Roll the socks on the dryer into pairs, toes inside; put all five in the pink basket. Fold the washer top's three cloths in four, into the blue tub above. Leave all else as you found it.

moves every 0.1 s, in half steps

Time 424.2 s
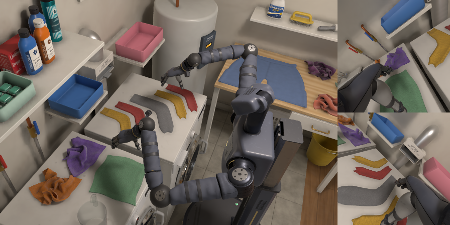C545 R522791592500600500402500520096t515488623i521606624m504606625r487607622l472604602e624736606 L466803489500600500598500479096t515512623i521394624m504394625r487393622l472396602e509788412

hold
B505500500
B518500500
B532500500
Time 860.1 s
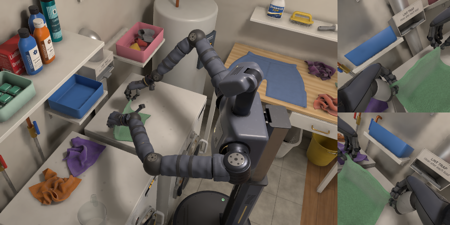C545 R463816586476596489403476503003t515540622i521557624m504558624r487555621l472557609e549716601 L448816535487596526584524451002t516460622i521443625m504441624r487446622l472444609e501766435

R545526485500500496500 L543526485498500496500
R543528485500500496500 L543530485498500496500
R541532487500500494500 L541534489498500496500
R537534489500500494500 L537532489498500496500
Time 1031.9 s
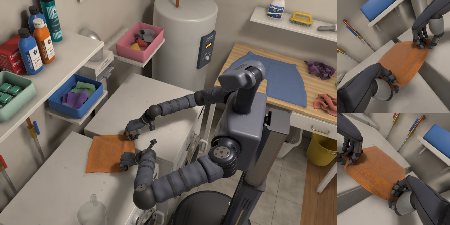C545 R468840532490599492401489489012t516537622i521563624m504564624r488563621l472565609e564804582 L467840487492599511592512462000t516460623i521445625m504444624r487448622l473447610e494764397

Rl500498500
Rt500502500l500498500
Rt500503499i500498500m500498500r500498500l500497500
hold
Ri500498500m500498500r500498500
Rt500502500
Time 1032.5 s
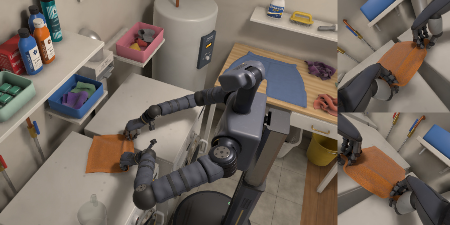C545 R467840531489599492401488489005t516540622i521559625m504561625r488558621l472560609e564804582 L467840487492599511592512462000t516460623i521445625m504444624r487448622l473447610e494764397

Rm500498500r500499500l500499500
Rt500502500i500498500r500499500
Rt500503499i500498499r500498500l500498500
Ri500497499m500498500
Rt500503499
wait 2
R502474504499500508500 L502472502503500508500
R507444508497500514500 L506444502507500514500e503482484
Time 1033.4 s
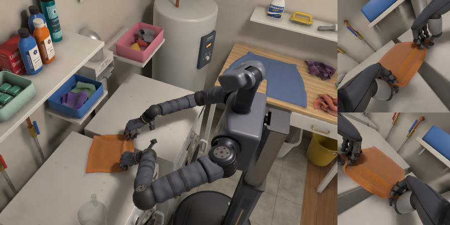C545 R467838532487599492402486489003t516541622i521559624m504559625r488556621l472558609e565804582 L467838487490599511591514462000t516460623i521445625m504444624r487448622l473447610e494764396

R511428513497498516500l500499500 L510428505507500516500
R511424517499498514500 L515424511507498514500
R512422523499496512500r500499500 L519422519507496512500
R512422529499492512500e515464543 L524424524505496510500e489476517
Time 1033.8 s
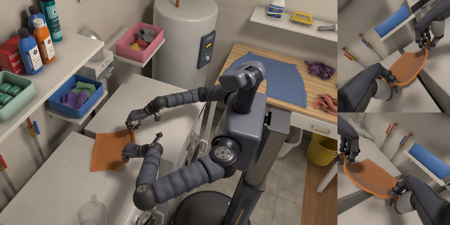C545 R469821536476597490404475487003t516541622i521559624m504559625r488556621l472557609e568800589 L470821489479596517590526464000t516459623i521444625m504444624r487448622l473447610e494759394

R516424531499490508500 L526424530505496508500e484472529
R519426535498492506500 L529424534502496506500e483474535
R519428535498492504500m500499499 L531428534502496502500e483474541
R521430535498494502500 L533432534500496502500e482472549
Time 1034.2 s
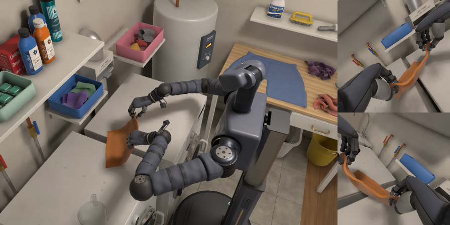C545 R473805543471595487407469481003t516541622i521559624m504559625r488555621l472557609e572791598 L476805496474595519590531468000t516459623i521444625m504444624r487448622l473447610e490753402

R525434538500494500500t500503499 L535434536500496500500e482468557
R527434542500494500500 L535434540e484466559
R531436544500494500500 L539436543500498500500e485468565
R533440544500494500500e517474517 L543440545e490468575
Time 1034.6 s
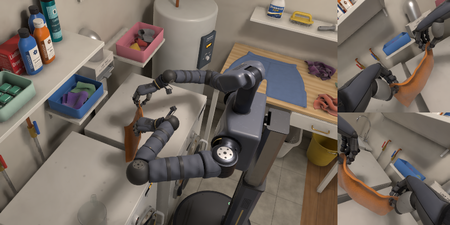C545 R479790552471595486408469477003t516541622i521559624m504559624r488555621l472557609e577782606 L484790505474595518590531470000t516459623i521444625m504444624r487448622l473447610e486746415

R535446545500496500500e536464529 L546446547500496500500
R538456547500496498500 L546454549
R540460553500494500500 L550462552500496500500e503466588
R544470555498494500500 L554470556e513448595
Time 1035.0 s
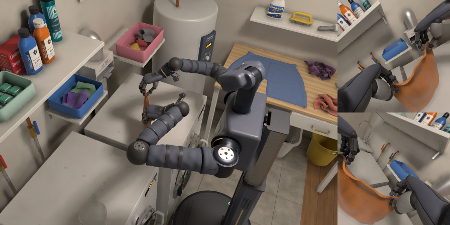C545 R487780563472595485409469474003t517541622i521559624m504559624r488555621l472557609e586774612 L494780516473595517591531473000t516459623i521444625m504444624r487448622l473447610e485739433

R550476558500494500500 L559476560500496500500e523426597
R555482560500494500500 L563480562500496500500e537414598
R555486562500494500500 L565484561500496500500e551414596
R553488560500494498500 L563486560500496500500e555434590
